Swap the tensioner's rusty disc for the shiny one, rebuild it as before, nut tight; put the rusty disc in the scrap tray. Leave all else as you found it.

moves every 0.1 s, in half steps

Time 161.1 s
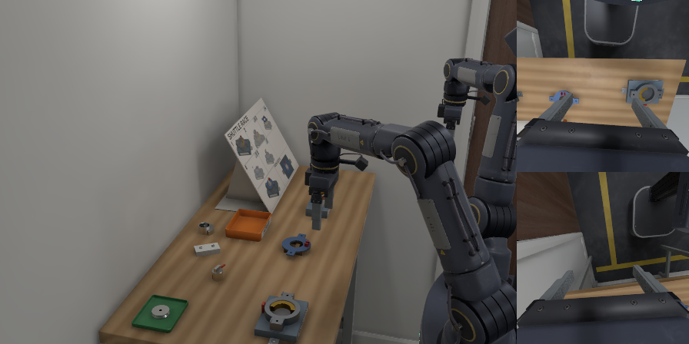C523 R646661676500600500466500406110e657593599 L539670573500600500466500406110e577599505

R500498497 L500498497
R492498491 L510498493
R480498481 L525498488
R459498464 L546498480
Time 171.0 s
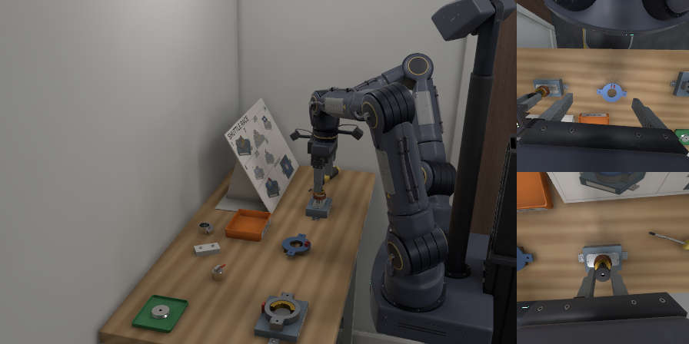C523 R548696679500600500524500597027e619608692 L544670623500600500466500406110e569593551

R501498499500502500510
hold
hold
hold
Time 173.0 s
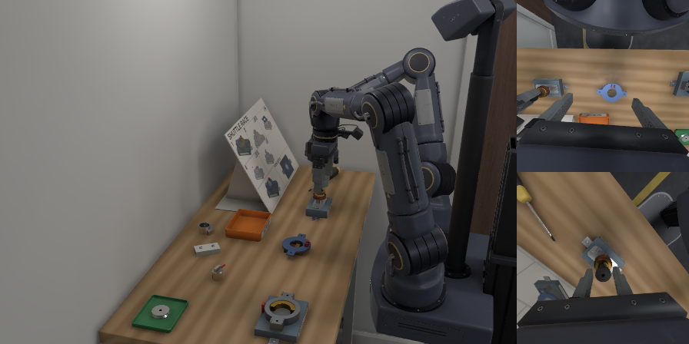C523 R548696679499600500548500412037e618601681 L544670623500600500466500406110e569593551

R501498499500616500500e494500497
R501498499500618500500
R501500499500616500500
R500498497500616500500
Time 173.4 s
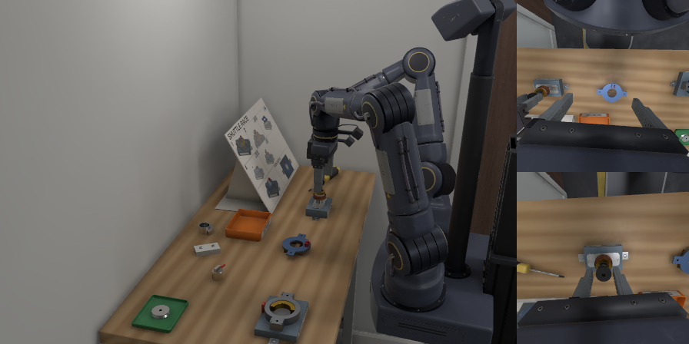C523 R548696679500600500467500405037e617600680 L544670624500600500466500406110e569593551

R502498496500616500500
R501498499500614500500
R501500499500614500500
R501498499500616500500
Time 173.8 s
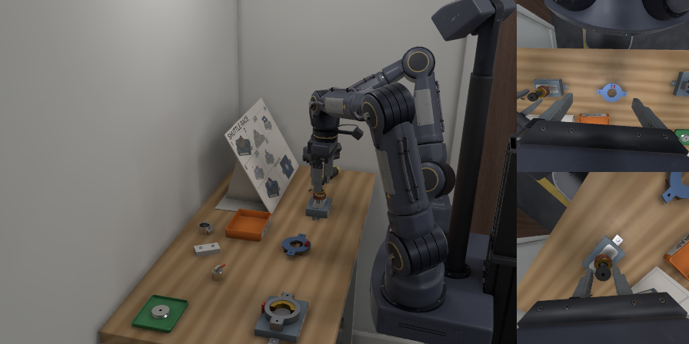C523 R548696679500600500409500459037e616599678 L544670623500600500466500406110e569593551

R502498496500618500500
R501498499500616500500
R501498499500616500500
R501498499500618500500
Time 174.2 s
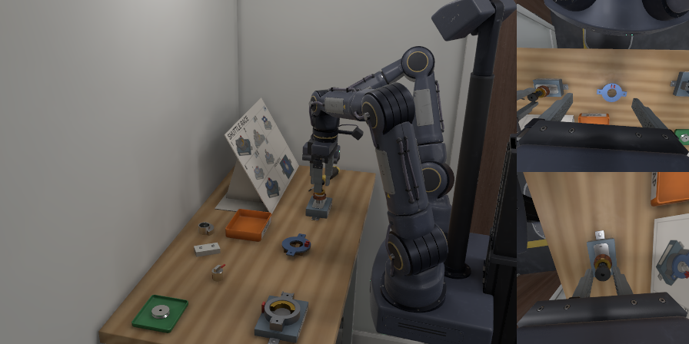C523 R548696679500600500409500541037e616598676 L544670623500600500466500406110e569593551

R500498497501616501500
R500498497501616501500e497500497
R501498499500608500500
R501500499500572500500
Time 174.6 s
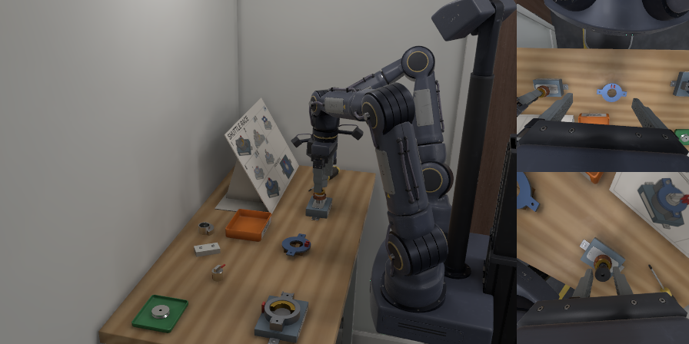C523 R548696679500600500467500594037e616598674 L544670623500600500466500406110e569593551

hold
hold
R501498499500500500481
hold
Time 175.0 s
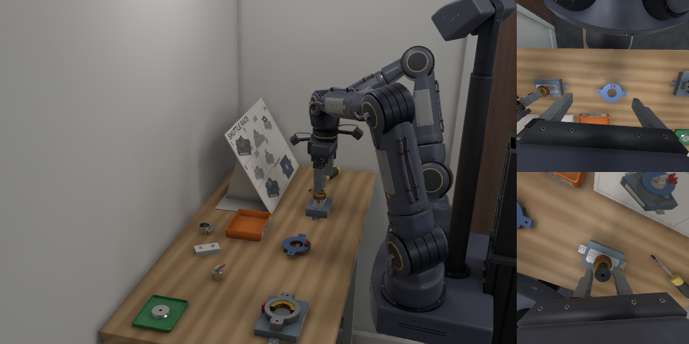C523 R548696679500600500479500598037e615597674 L544670623500600500466500406110e569593551

hold
hold
hold
hold
R503498500500492500500
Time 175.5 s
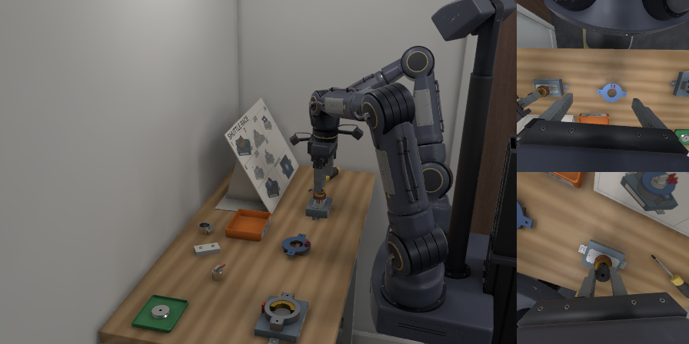C523 R548696679500600500479500598025e615597674 L544670623500600500466500406110e569593551

R503498500500454500490
R503498500500412500500
R503498500500388500500
R503498500500382500500
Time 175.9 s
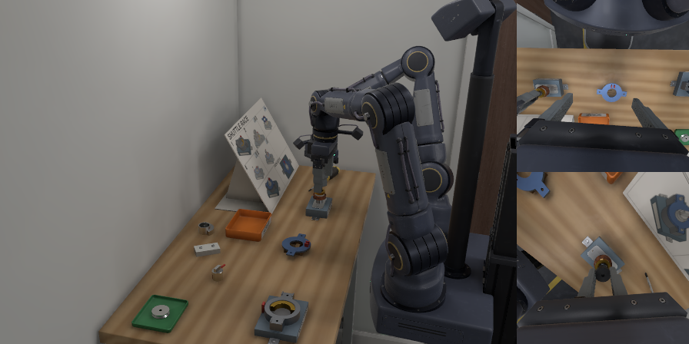C523 R548696679500600500433500575025e616598675 L544670623500600500466500406110e569593551

R503498500500382500500
R503498500500380500500
R503498500500380500500
R501498501500380500500
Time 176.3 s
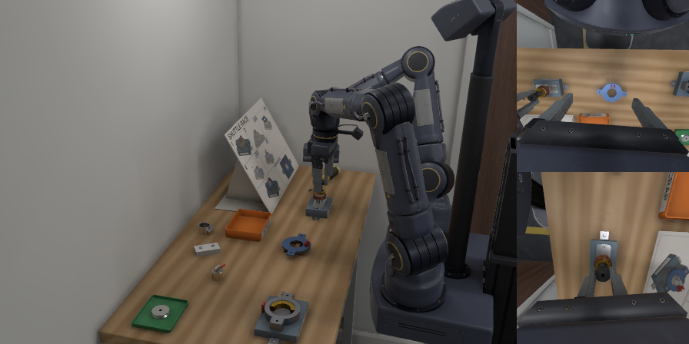C523 R548696679500600500400500502025e616598676 L544670623500600500466500406110e569593551

R500498500500382500500
R500498500501382501500e505508514
R500498500500380500500
R500498500500382500500
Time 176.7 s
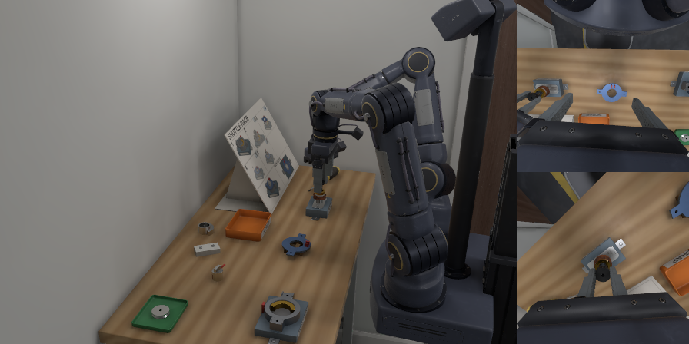C523 R548696679500600500432500427025e617600679 L544670623500600500466500406110e569593551

R500498500500384500500
R500498500499382501500
R500498500499382501500
R500498500499382501500
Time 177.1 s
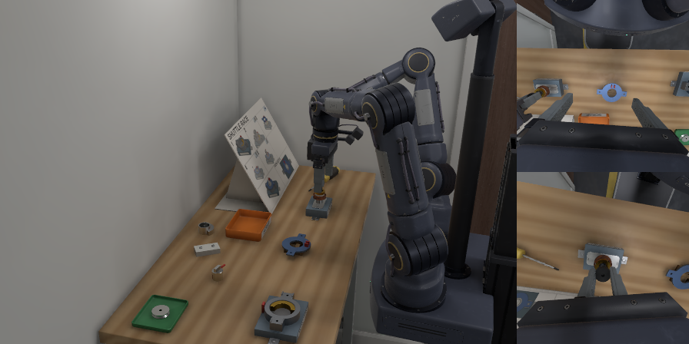C523 R548696679500600500508500400025e617601681 L544670623500600500466500406110e569593551

R500498500499382501500
R500498500500380500500
R501498499500382500500e503510519
R501498499500384500500
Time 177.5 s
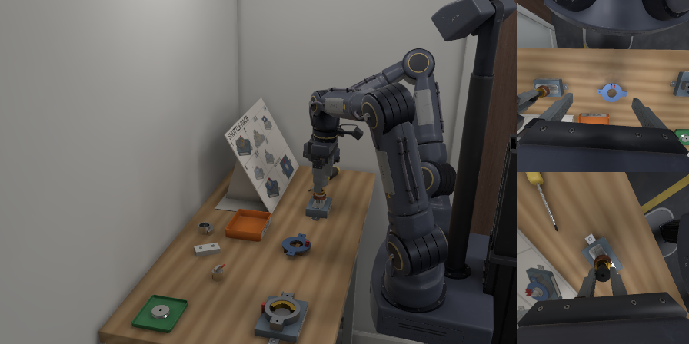C523 R548696679500600500579500439025e618602683 L544670623500600500466500406110e569593551

R501498499500384500500
R501498499499384501500
R501498499499382501500
R501498499500384500500
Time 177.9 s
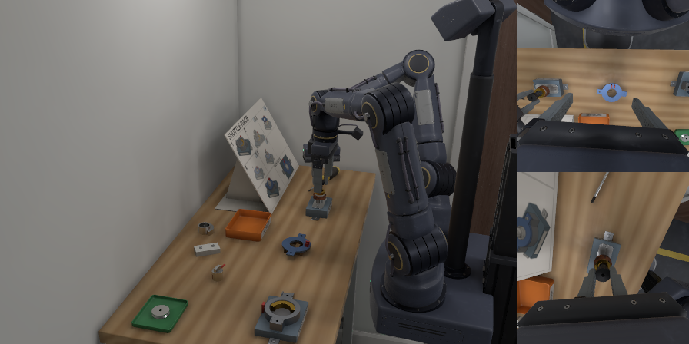C523 R548696679500600500598500517025e619604686 L544670623500600500466500406110e569593551

R501498499500384500500
R501498499500382500500e503516524
R501498499500384500500
R501498499500392500500
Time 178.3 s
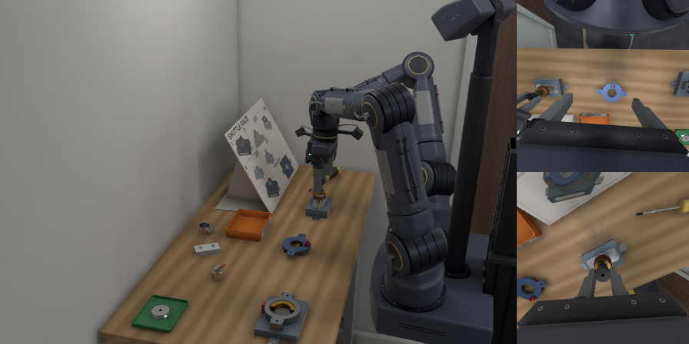C523 R548696679500600500553500585025e619607690 L544670623500600500466500406110e569593551

R501498499500430500500
hold
R501498499500496500500
hold
hold
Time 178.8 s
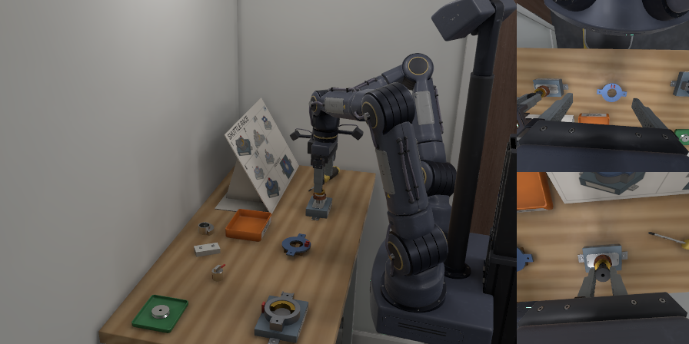C523 R548696679500600500525500597025e619608692 L544670623500600500466500406110e569593551

R501498499500500500511
hold
hold
hold
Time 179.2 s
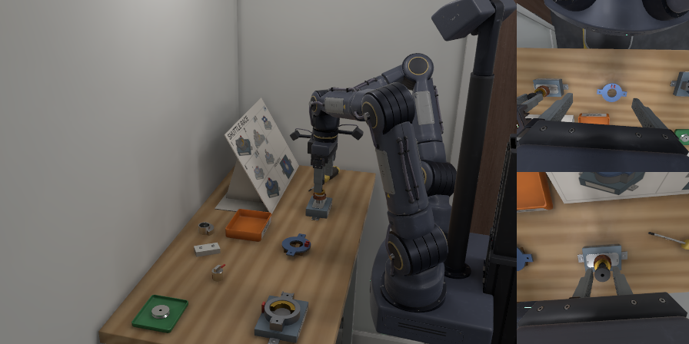C523 R548696679500600500525500597036e619608692 L544670624500600500466500406110e569593551

R503498497500508500500
R503498497500546500500
R501498499500588500500
R500498497500612500500
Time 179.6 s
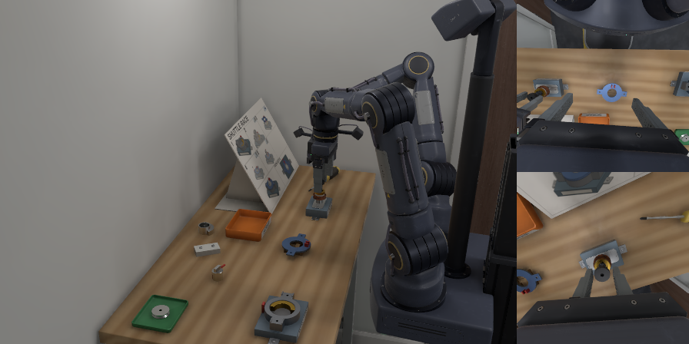C523 R548696679500600500561500579036e619606690 L544670624500600500466500406110e569593551

R500498497500618500500
R501498499500618500500
R501498499501616501500
R500498497501616499500
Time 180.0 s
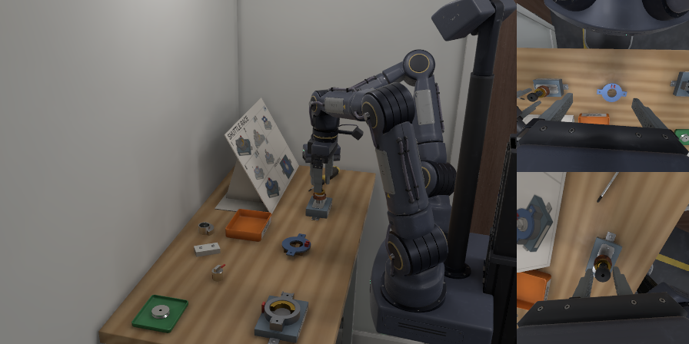C523 R548696679500600500600500507036e619603686 L544670624500600500466500406110e569593551

R500498497501614499500e496496493
R501498499500616500500
R503500497500618500500
R503498497500614500500
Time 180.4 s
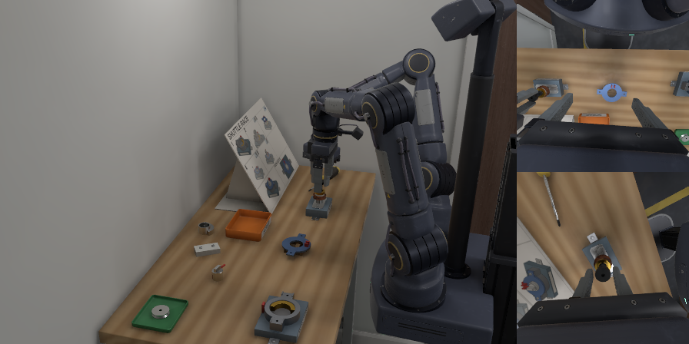C523 R548696679500600500573500431036e618602683 L544670623500600500466500406110e569593551

R501498499500616500500
R501498499500618500500
R500498497500616500500
R500498497501616499500
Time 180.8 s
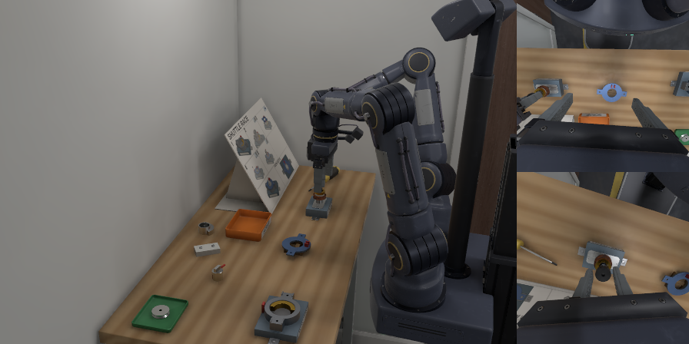C523 R548696679500600500498500400036e618600680 L544670623500600500466500406110e569593551

R501498499501616499500
R501500499500616500500
R501498499501616501500
R501498499501616501500
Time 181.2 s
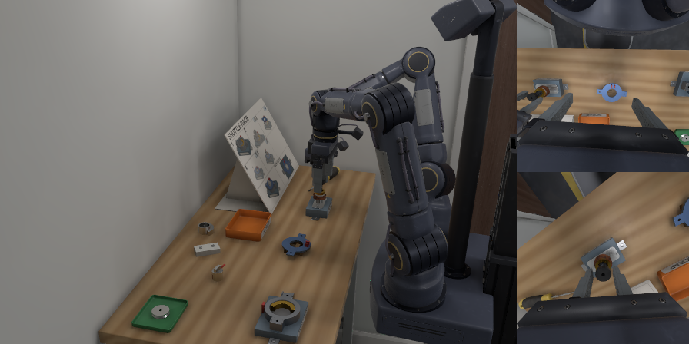C523 R548696679500600500425500434036e617599678 L544670623500600500466500406110e569593551

R500498497500616500500e497498497
R501500499500616500500
R501498499500618500500
R503498497500616500500
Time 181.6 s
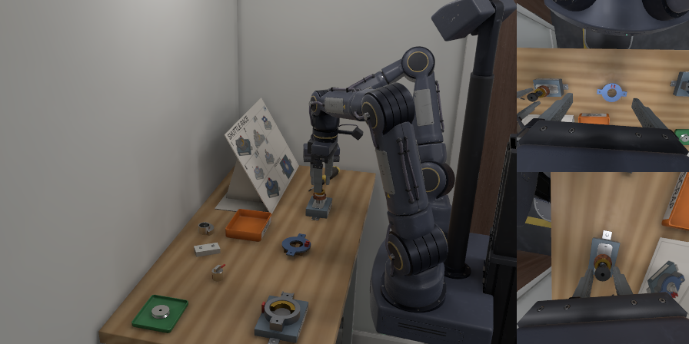C523 R548696679500600500401500510036e616599677 L544670623500600500466500406110e569593551

R500498497500618500500
R500498497500618500500
R501498499501616501500
R501498499501614501500
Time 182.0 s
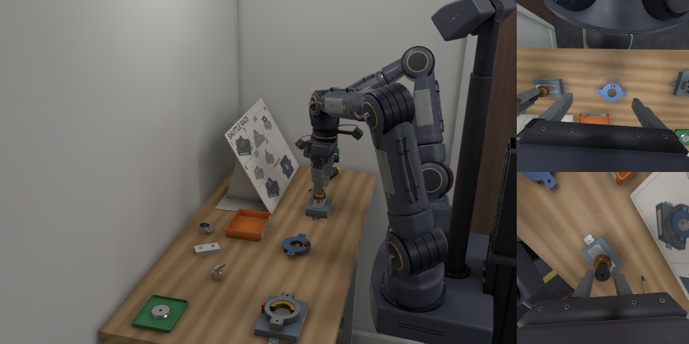C523 R548696679500600500440500580036e616598675 L544670623500600500466500406110e569593551

R501498499500608500500
R500498497500572500500
hold
hold
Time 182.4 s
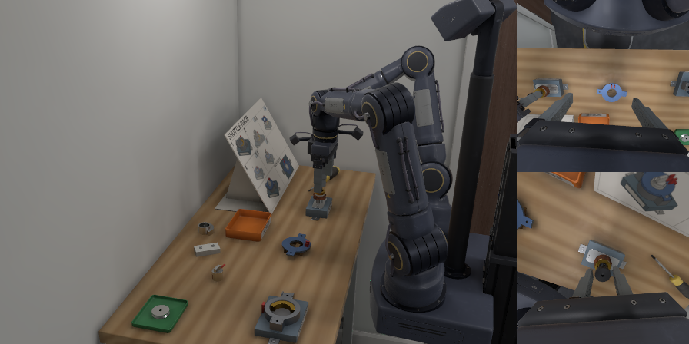C523 R548696679500600500479500598036e615597673 L544670623500600500466500406110e569593551

R501498499500500500482
hold
hold
hold
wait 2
